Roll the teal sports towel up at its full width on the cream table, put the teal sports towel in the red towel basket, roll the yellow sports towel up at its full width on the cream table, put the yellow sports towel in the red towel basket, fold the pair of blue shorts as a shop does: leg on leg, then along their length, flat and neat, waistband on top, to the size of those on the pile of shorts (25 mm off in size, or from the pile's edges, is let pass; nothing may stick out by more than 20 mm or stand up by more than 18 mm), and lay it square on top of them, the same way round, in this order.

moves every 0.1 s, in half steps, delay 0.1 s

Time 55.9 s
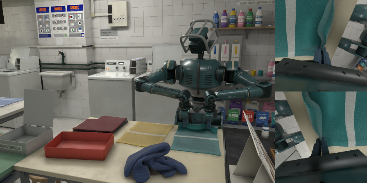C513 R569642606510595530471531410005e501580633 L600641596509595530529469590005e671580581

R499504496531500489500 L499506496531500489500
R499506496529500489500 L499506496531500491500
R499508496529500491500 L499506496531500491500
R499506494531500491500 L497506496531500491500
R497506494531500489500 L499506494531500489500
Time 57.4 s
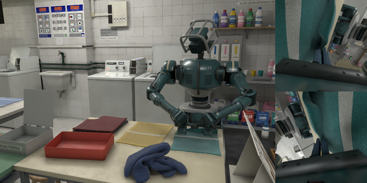C513 R568646603524561576482580442005e519592625 L599645593524560576519420558005e652591583

L500500498
R499500496 L499500496
R497500494 L499500492
R497500492 L498500490502500498500e488492500
R499500492500500500510 L497500492502500498510e488488500
R499498496500500500505 L497498496500500500505e496488499
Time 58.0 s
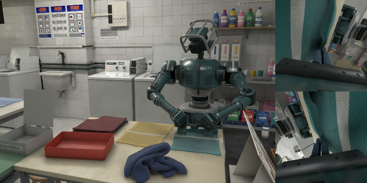C513 R568646601524561576482580442005e520592625 L599645591525560576518420557005e650591583

R500496502500500500510 L500496502498500500509
R503492504 L503494504
R503492504500500500516e494486499 L501494506500500500512
R501492504498500500500e490486500 L501492504
R501494506498500500509 L501492504498500500509
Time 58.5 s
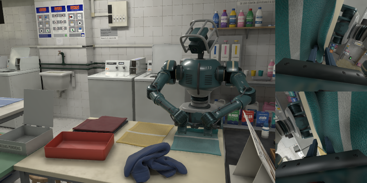C513 R568644602524561575481579442026e519590624 L599643592524560576518420558027e651589582

R501494506 L503492504
R503494504498500500509 L503494504496500503509
R500494498488500504500 L500496498490500504500
R497496492479500508509 L497498492481500507509
R496498488475500508500 L496498488475500508500
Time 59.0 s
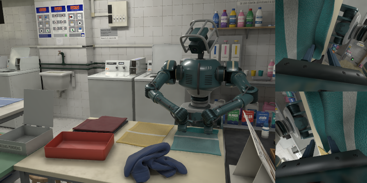C513 R568643602522568570479573435051e515587626 L599642592523567571520426564052e654586581

R498500488475500508509 L496498488473500509508
R496498487475500508500 L496498488473500509500
R496498488475500508505 L496498488473500509506
R497502496473500509500 L499502494473500509500
R500506502471500509505 L500506502471500509504
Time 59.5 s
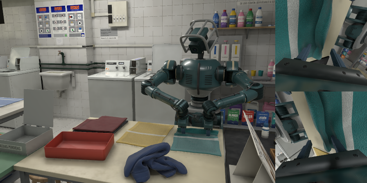C513 R567642599518582554475557422065e511583627 L598642589517582554525443578066e659582580

R501508506469500511500e472478515 L501508504471500509500e530478499
R501508504469500511505e474476514 L501508504469500509506
R501508504469500511500 L501508504469500509500
R501508504471500511500 L501506506471500509500
R503508504473500509500 L501508504473500509500
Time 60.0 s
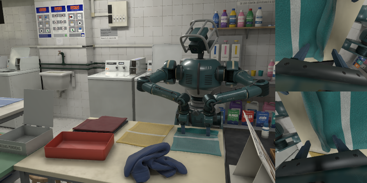C513 R567644600509595529471531409075e504578631 L599644590510595530529469591076e667577580

R500510502477500508500 L502510502475500508500
R500512502477500508500 L500510502477500508500
R500510502477500508500 L500508502479500508500
R500510502477500508500 L500510502477500508500
R500508502479500508500 L502508502479500506500
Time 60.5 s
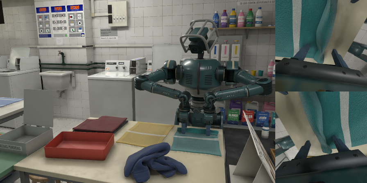C513 R568647601502600505470506405075e500576633 L599646591502600506530494595076e671576580

L500506502487500504500
R500502500496500501500 L500502500
hold
hold
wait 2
R500502500 L500502500
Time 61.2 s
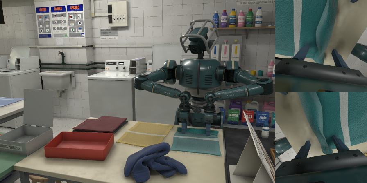C513 R568648601501600500470500405075e500576633 L599647591500600500530500595076e672576580

L500504500
R500502500
R500502500 L500502500
L500502500
R500502500
